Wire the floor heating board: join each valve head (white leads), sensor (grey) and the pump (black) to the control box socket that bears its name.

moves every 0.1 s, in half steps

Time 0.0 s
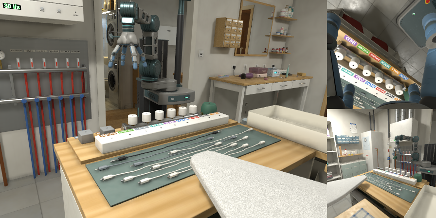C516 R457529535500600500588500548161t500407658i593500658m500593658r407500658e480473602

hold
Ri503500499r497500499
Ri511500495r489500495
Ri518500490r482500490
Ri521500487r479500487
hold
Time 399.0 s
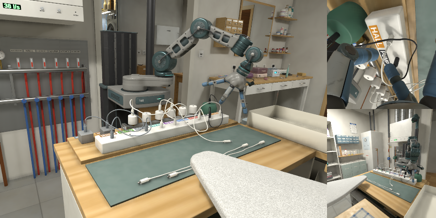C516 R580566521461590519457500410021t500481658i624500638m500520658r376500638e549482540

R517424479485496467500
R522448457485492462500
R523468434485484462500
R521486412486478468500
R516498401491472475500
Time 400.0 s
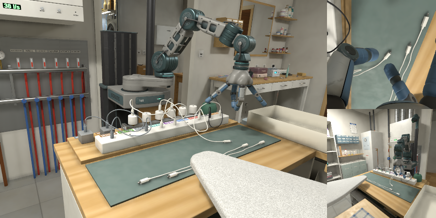C516 R582566479499600500500500400021t500481658i624500638m500520658r376500638e534474527

R452574436501476497500
R454580449499482498500
R459588460497488499500
R473586477498492501500
R487574492
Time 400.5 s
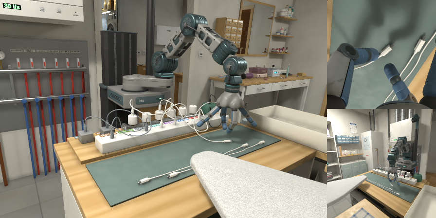C516 R572588469499600500513500401021t500481658i624500638m500520658r376500638e535481515

R497550499
R500522500499500498500
hold
hold
hold
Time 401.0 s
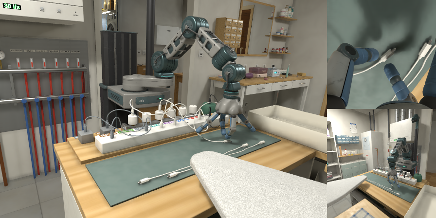C516 R572593469500600500513500401021t500481658i624500638m500520658r376500638e536484513

R504512492
R506524484
R504530485
R501526494
hold
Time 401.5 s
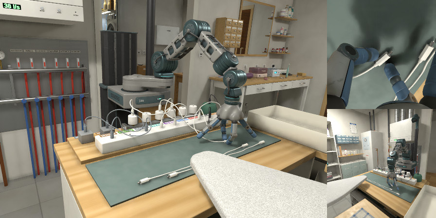C516 R573598466500600500513500401020t500481658i624500638m500520658r376500638e538487510

R500504500
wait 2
Rt500505500m500495500
hold
Rt500505500m500495500
R499502498t500504498i499500501m500495498r501500501
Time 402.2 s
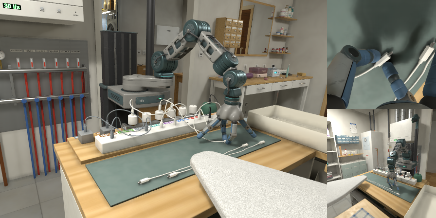C516 R573598466500600500514500401011t500485658i624500638m500515658r376500638e538488510

Rt500504498i497500503m500495498r504500503
Rt500501500i500500499m500499500r501500500
Rr499500499
Rt500502499i499500500m500496498r501500501
Ri497500503r503500503
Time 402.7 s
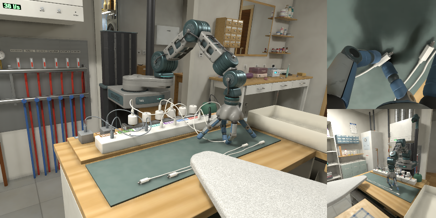C516 R573598466500600500513500401009t500486657i622500639m500514657r378500640e538488510

Rt500503499i494500505m500495498r506500505
R500496500t500503499i493500505r507500505
R500490500i495500504r507500505
R500476500i494500504r505500504
R498462501
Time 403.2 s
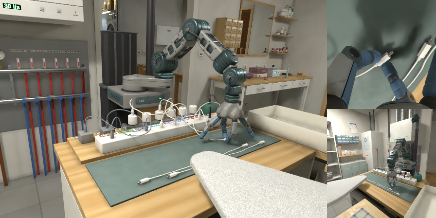C516 R573595466500600500513500401008t500486657i614500646m500513657r386500646e537486510

R496436505500498500500
R489416509501496502500
R481400518504492502500i499500501r501500501
R474396522505486504500
R464400526510476508500
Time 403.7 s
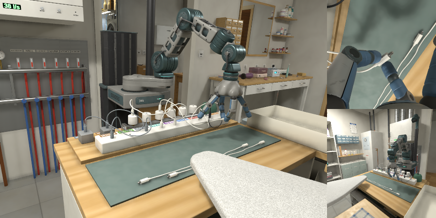C516 R568571470499600502522502402008t500486657i612500648m500513657r388500648e530475519

R458408530514466510500e472468530
R447424535518456512500
R438442544520446513500r499500499
R431462548522442514500
R431480551522442514500
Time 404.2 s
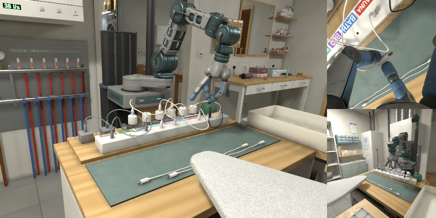C516 R552556481485598513560520423008t500486657i611500648m500513657r387500647e523467526

R430504554520444516500r501500501
R432528553519450514500
R447562540515464512500
R468588524508478509500r499500499
R488594508503490505500
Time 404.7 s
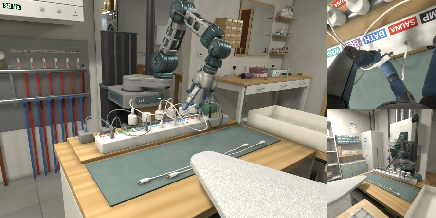C516 R539570491471594518580534450008t500486657i611500648m500513657r388500648e522466527

R501586497
R507566488r501500500
R511546483
R509532489
R503524498
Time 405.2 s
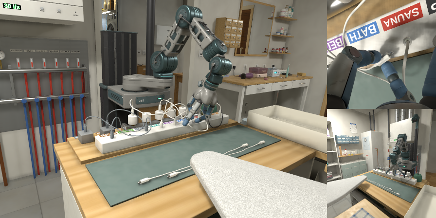C516 R541584489471594518580535450008t500486657i611500648m500513657r388500648e529472518

R500518500
R497512502502500499500
R496510501508502494500
R494510499515506490500
R493510497525510483500
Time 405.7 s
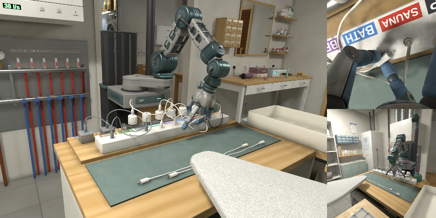C516 R541586489476594525580534451008t500485658i611500648m500512657r388500648e528473515

R492512496532514479500
R492512496538516477500
R492510496541518475500
R493510497539516476500
R493510497533514478500
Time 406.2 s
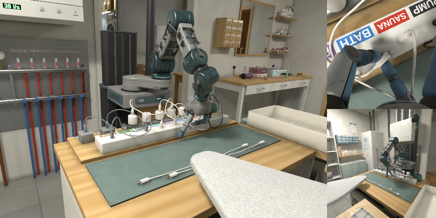C516 R540586488499583556580535451009t500485658i611500648m500513657r388500648e518480495

R496508501520508487500
R497506502508504494500
R501496502
R503486501
R502486499
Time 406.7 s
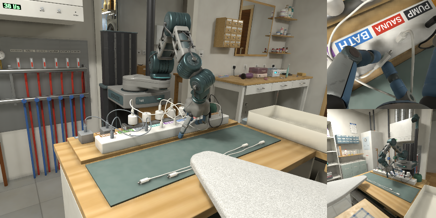C516 R540585488504579561580534451009t500486658i611500648m500514658r388500648e514483490

hold
hold
hold
R500458500t500504498m500492496r500500501
R499418503498502501500t500506497i496500503m500490494r504500503
R497396509497504507500i493500504m500489494r507500505
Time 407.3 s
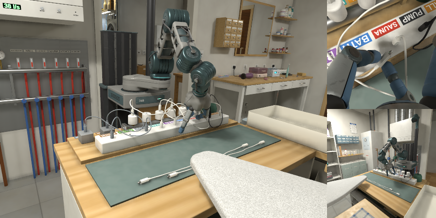C516 R540576488504579561580534450009t500486657i611500649m500513657r389500648e512478493

R494394516494506513500i493500504m500490495r505500503
R489408531487512528500i494500504r505500503
R485430546480520542500i493500504r504500502e513452614
R485456558474524551500t500507497m500491496r504500502e522458632
R486476562469526552500i498500501r504500502
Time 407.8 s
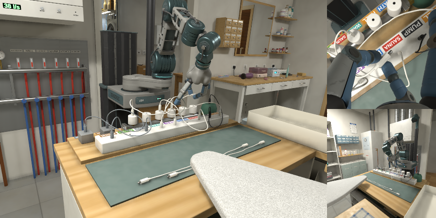C516 R537556497488587549560545434009t500486657i600500655m500513657r397500653e512466517

R482488563465528552500i498500500r504500502
R480496561462528551500
R482502563458528549500i498500501r504500502
R482508560456526546500
R480514561453526545500
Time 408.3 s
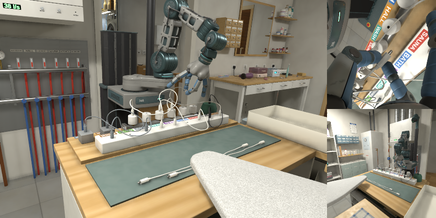C516 R531555512460588526520536409009t500487657i598500656m500514658r401500656e516461539

R482522560452526544500
R483538557453524538500
R484552552457520533500
R489562534471512522500
R496562515487506509500
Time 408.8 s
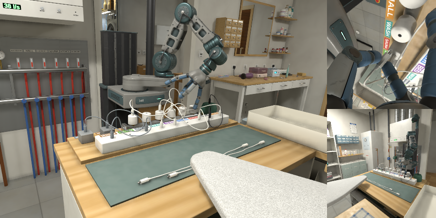C516 R527566525436577505495502400009t500487657i598500656m500514658r402500656e530465549

R498538504
R498512501499500498500
hold
R500500500
hold
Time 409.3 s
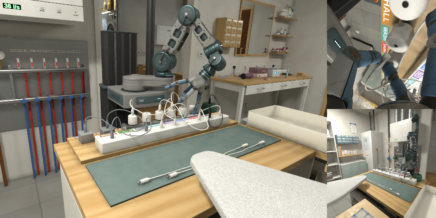C516 R527571525436577504494500400009t500487657i598500656m500514658r402500656e533467549

hold
hold
hold
R502506499t500507496m500489494
R504512499t500508496m500487493
R507514500
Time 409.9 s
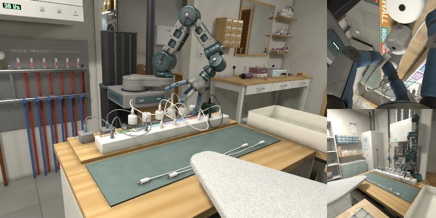C516 R527573525436577504494500400008t500487657i598500656m500514657r402500656e534467548

R507512500
hold
R502502499
R503500498499500491500
R504498499499500484500
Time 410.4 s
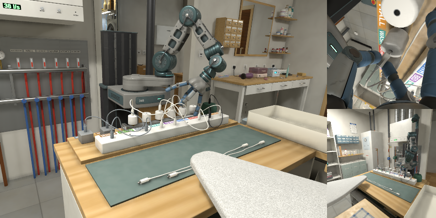C516 R528574525439579504494500400008t500487657i598500656m500514657r402500656e534468548

R504496499500500478500
R506496498499498477500
R506498498499500477500
R504498499498500479500
R504498499498500479500
